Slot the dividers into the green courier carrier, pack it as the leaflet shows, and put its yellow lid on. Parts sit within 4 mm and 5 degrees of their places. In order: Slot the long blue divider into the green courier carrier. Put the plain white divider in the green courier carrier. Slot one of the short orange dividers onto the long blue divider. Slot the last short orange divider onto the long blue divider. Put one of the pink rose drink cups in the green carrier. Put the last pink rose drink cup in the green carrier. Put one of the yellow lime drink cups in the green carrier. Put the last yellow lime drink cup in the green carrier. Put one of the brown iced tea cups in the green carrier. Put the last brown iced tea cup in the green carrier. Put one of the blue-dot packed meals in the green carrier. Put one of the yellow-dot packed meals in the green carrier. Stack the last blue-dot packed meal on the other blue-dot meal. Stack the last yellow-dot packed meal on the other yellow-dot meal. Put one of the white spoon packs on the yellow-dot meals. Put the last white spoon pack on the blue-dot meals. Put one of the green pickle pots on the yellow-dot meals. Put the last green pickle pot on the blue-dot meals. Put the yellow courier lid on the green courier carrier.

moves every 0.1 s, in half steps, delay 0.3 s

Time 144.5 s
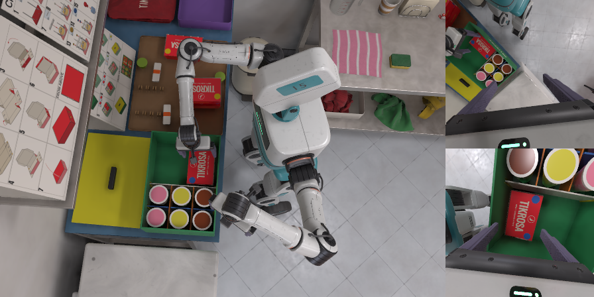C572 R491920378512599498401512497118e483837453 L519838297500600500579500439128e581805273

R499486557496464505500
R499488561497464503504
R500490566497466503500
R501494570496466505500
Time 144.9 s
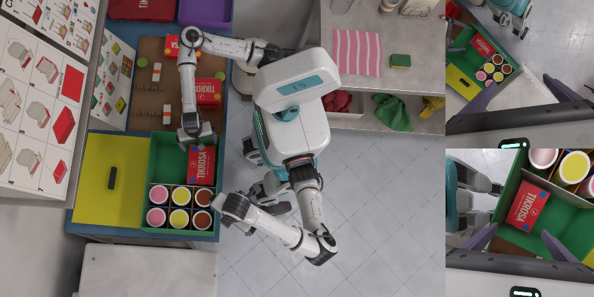C572 R491916388509600498405508471122e484835465 L519838297500600500579500439128e582805273

R501496570496464505500
R501498570498464506500
R501500568498466506500e535504570
R502500566497466503500
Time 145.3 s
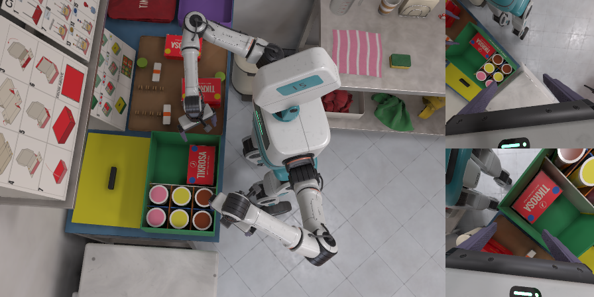C572 R491914401506600496414503449126e488836478 L519838297500600500579500439128e582805273

R501500570497466503500
R501500575496468505500
R500500583496466505500
R500502589498466506500
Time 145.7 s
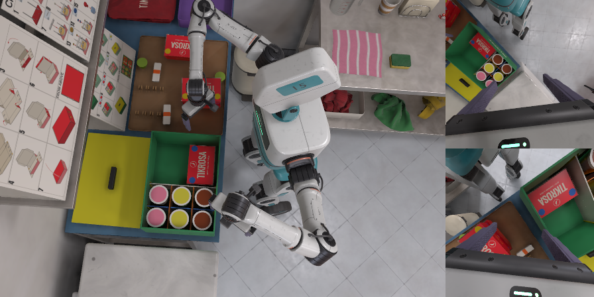C572 R491913418503600494434498425126e498839498 L519838297500600500579500439128e582805273

R502504585498466506500
R502506577497464503500
R502506566497464503500
R501508556498464506500
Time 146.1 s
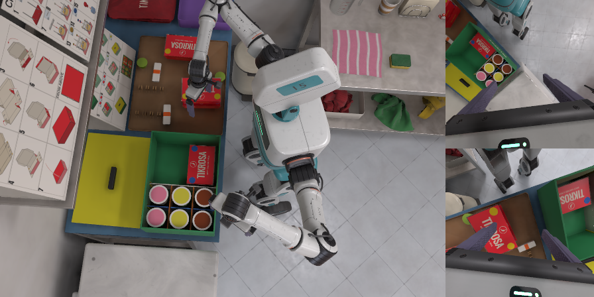C572 R491914434501600491452493413126e510844512 L519838297500600500579500439128e582805273

R499510544498464506500
R500510536496466505500
R500514525499472504500
R501514515499482504500
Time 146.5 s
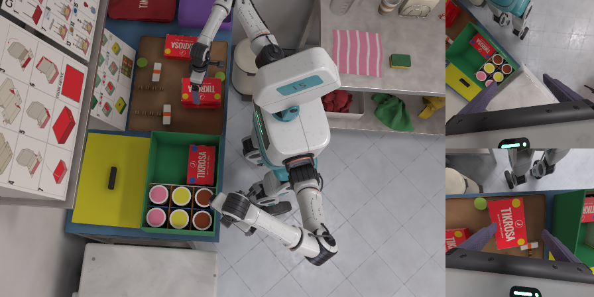C572 R492915448500599488478488403126e527850523 L519838297500600500579500439128e582805273

R500510506499492502500
hold
R500500500
hold
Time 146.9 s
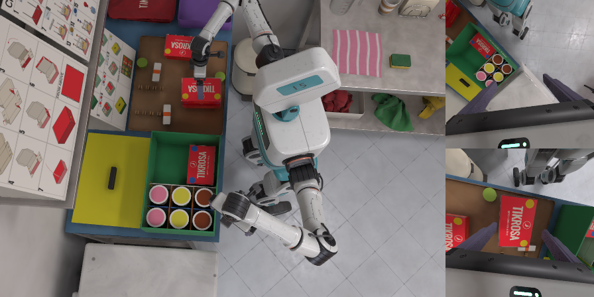C572 R492918454500599486499486401126e535852526 L519838297500600500579500439128e582805273

R500504500
R500522500500498500500
R501544498
R498556499
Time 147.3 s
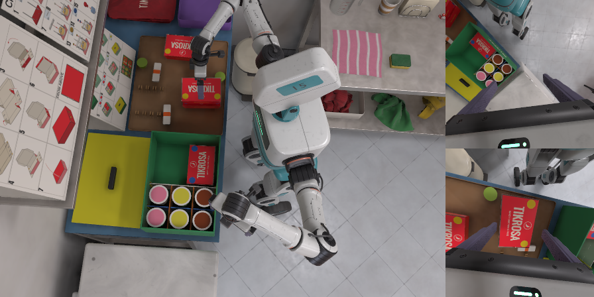C572 R492918455500599486499486401126e535852526 L519838297500600500579500439128e582805273

R498556499
R500544500502500501500
R500532500502500501484
R500518500500500500500
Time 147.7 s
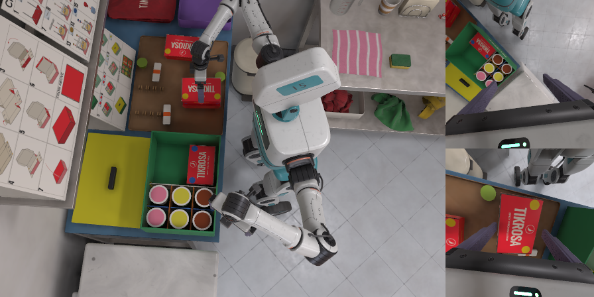C572 R492928454500599486500486401126e534853526 L519838297500600500579500439128e582805273

R500508500
hold
hold
R500502500500500500494
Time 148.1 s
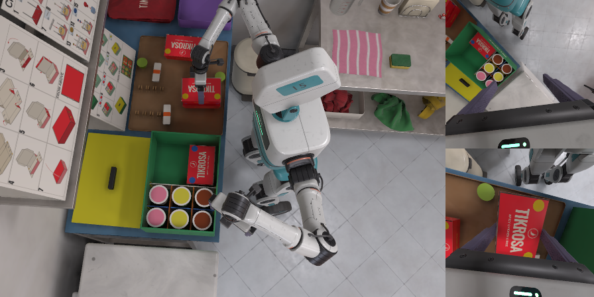C572 R492934454500599486500486401114e532854525 L519838297500600500579500439128e582805273

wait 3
R500476500
R499446497
R495424485
R492418476
R487432470500508500500e467476486 Le500498500
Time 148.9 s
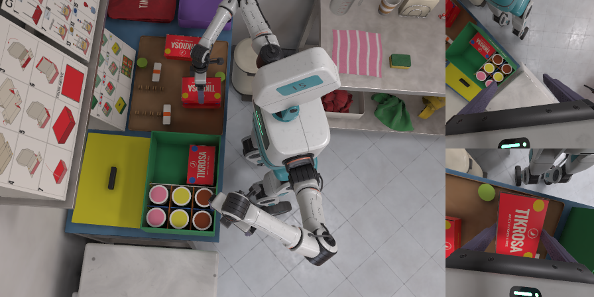C572 R491929454500599486500486401114e533853525 L519838297500600500579500439128e581805273

R484452467500518500500e462476482
R483464464500526500500e461476480
R483468458498532499500
R478472454499536502500
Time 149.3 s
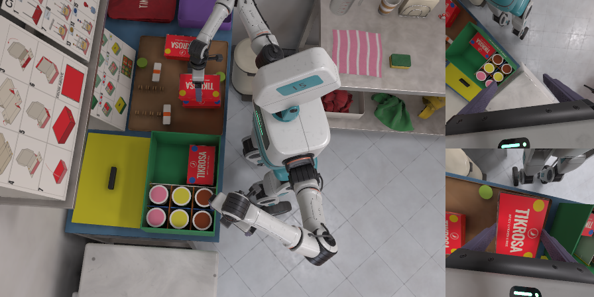C572 R489915449500599487496487401114e529850523 L519838297500600500579500439128e582805273

R478476450499536502500
R477478445500536500500
R475480440498536499500
R470484434497534501500
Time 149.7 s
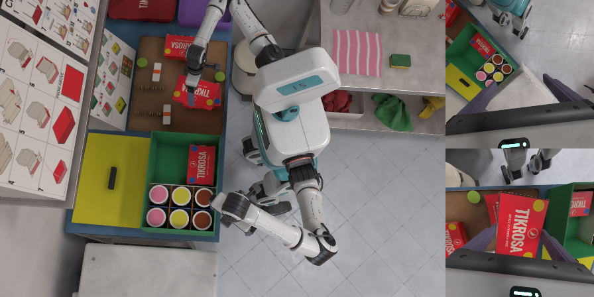C572 R485909440496599487471487405114e519845518 L519838297500600500579500439128e582805273

R471488432499534502500e446466438
R473490433500536500500
R472490435500536500500
R473494437497534501500
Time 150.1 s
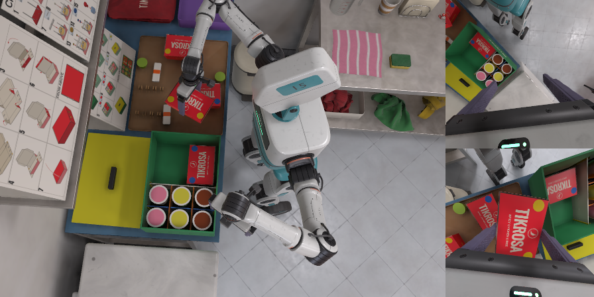C572 R479906424493599489444487418114e503838504 L519838297500600500579500439128e582805273

R473494437497534501500
R473492437499534502500
R471490432499534502500
R466490422499534502500
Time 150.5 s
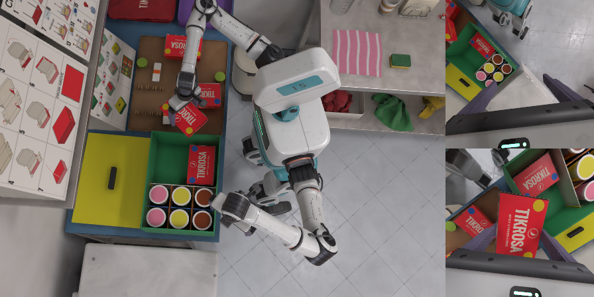C572 R472904410490599491424487436114e494833490 L519838297500600500579500439128e582805273

R465492413500534500500
R466494416500534500500e480488408
R468496423497534501500e488490415
R470498434497536503500
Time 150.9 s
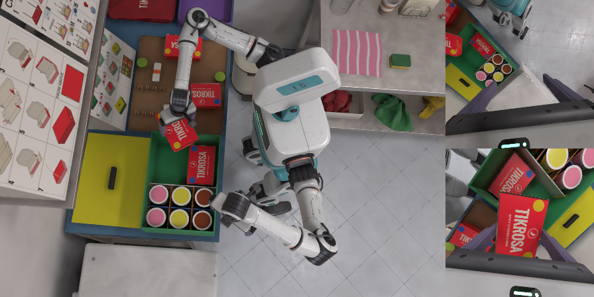C572 R465903394488599495410487458114e487830471 L519838297500600500579500439128e582805273

R476502447499536502500
R481504457499534502500
R485506465499534502500
R489510477499528502500
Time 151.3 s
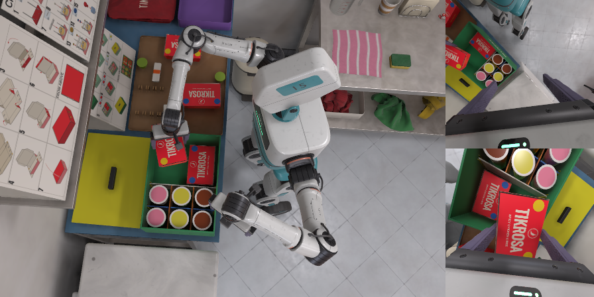C572 R460903380487599497403487481114e485829457 L519838297500600500579500439128e582805273

R493512485500518500500
R496508492500508500500
hold
hold
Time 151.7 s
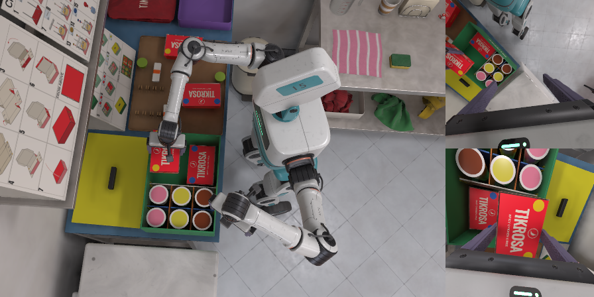C572 R457905373486599501401486504114e485830446 L519838297500600500579500439128e582805273

hold
hold
hold
R500516500
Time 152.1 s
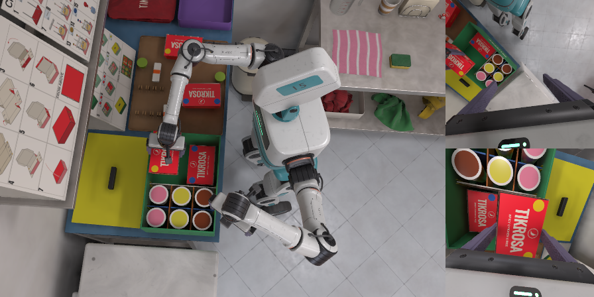C572 R456906373486599501401486506114e485831444 L519838297500600500579500439128e582805273

R500536500
R500554500
R500562500
R502566501
R502566501497500501500
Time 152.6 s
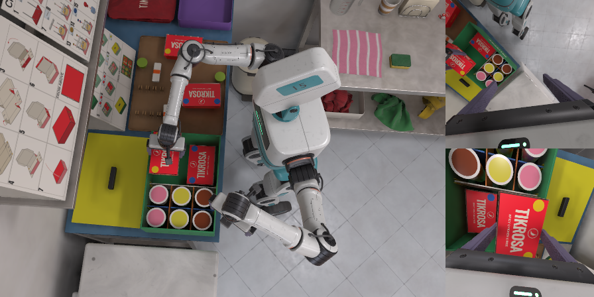C572 R456910373486599501401486506114e484833444 L519838297500600500579500439128e582805273

R500566500
R500566500
R500564500
R500562500e498528487
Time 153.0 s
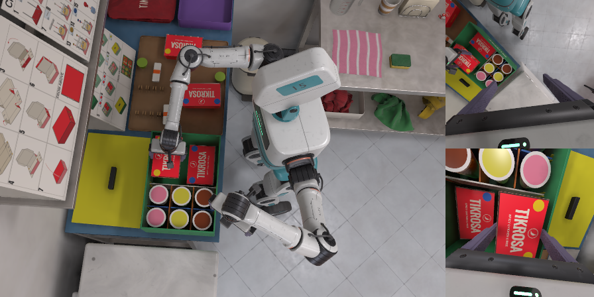C572 R456926373486599500401486506114e482842443 L519838297500600500579500439128e582805273

R502550501
R502538501
R500528500
R500524500500500500510
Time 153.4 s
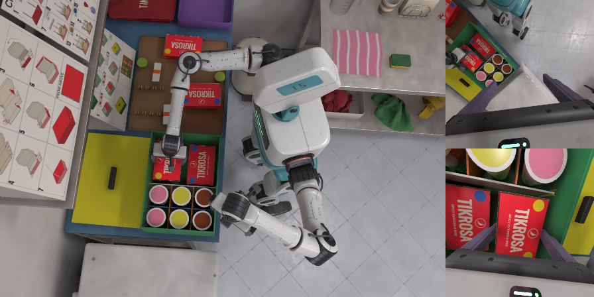C572 R456941373486599500401486506114e482849441 L519838297500600500579500439128e582805273

R500514500500500500504
hold
hold
R500502500
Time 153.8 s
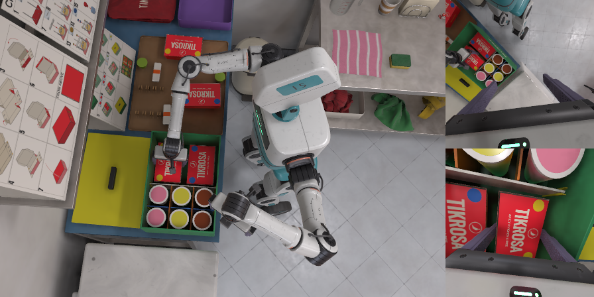C572 R456947373486599500401486506114e482852440 L519838297500600500579500439128e582805273

hold
hold
hold
hold
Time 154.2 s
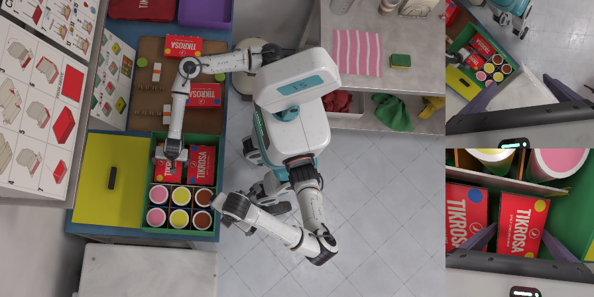C572 R457947373486599500401486506123e482852440 L520838297500600500579500439128e582805273

hold
R504476501
R508450501
R509432499
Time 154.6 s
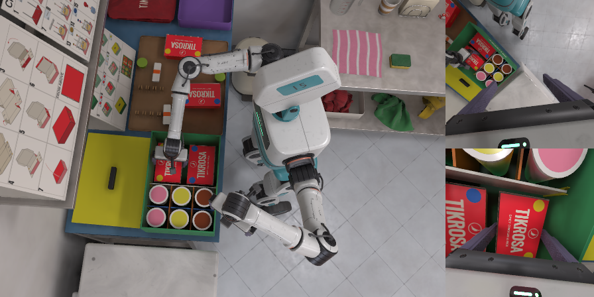C572 R456947373486599500401486506118e482852440 L519838297500600500579500439128e582805273

R510424501
R507412509
R509406518
R511416529
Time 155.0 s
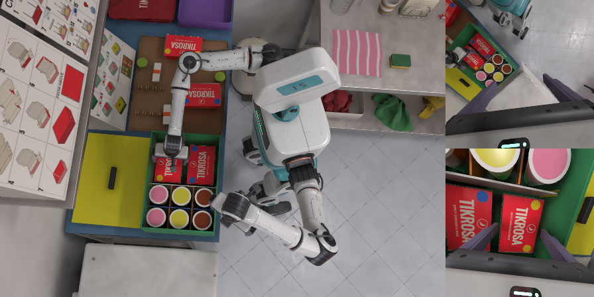C572 R458936373486599500401486506118e482847442 L519838297500600500579500439128e582805273

R515436535503498499500
R516458538503486497500
R514472537504472495503
R516480540506464494500e506486536
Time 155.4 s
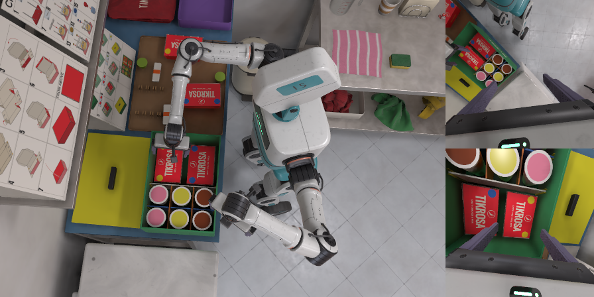C572 R460917377486599500401486506118e483836449 L519838297500600500579500439128e582805273

R518486545506462494505
R521490550506464494500
R522494552506464494500
R522500557506464496500
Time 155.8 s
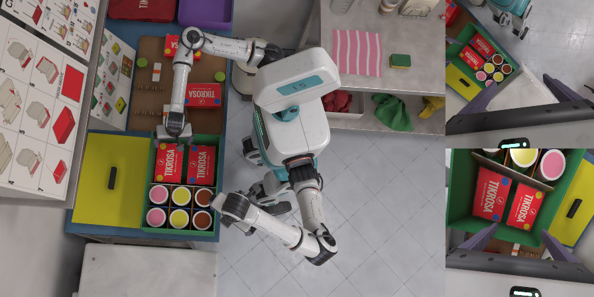C572 R464911387489599500403489480123e485831460 L519838297500600500579500439128e582805273

R525504562506464496504
R526508564506464494500
R527510567506464494500
R527512567506464494500
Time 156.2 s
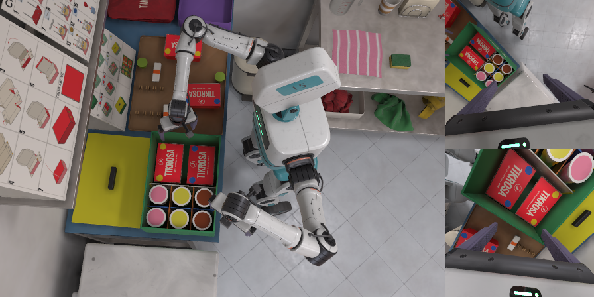C572 R469911398492600502410493457127e486832469 L519838297500600500579500439128e582805273

R525512566506464494500e521506554
R525514566506464494500e524506553
R527514567506464494500e527510556
R529516574506466494500e533514563
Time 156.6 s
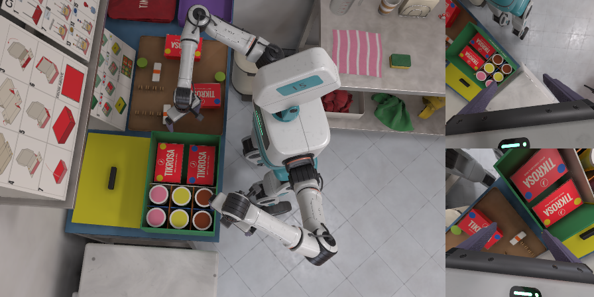C572 R475913414495600504428499431127e491834485 L519838297500600500579500439128e582805273

R531518581506466496500e540516565
R533520582506464496500
R530520576506464494500
R528524569506464494500
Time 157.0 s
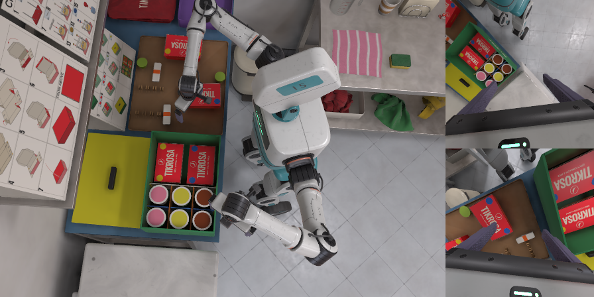C572 R482917430497600507449505414127e499837498 L519838297500600500579500439128e582805273

R525526562506464494500
R521526554506464494500
R517526547506466496500
R514530537506470496500
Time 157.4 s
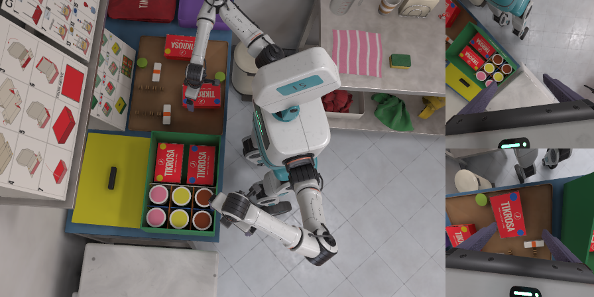C572 R487921444499600510472509404127e506841508 L519838297500600500579500439128e582805273

R513534530506476496500
R506532519503486499500
R504530512
R501518504500500500500
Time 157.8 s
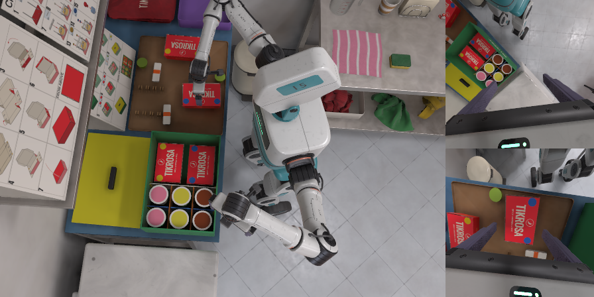C572 R491927454500599513496513401127e513846515 L519838297500600500579500439128e582805273

hold
R500500500
hold
hold
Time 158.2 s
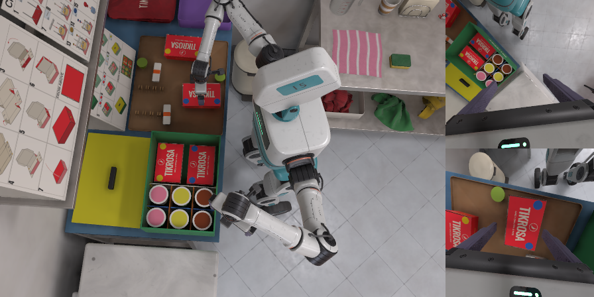C572 R491932456500599514501514401127e515848516 L519838297500600500579500439128e582805273

hold
R500522500
R501546498
R501556498e483510488
R500554500500500500500e483506488
R500544500
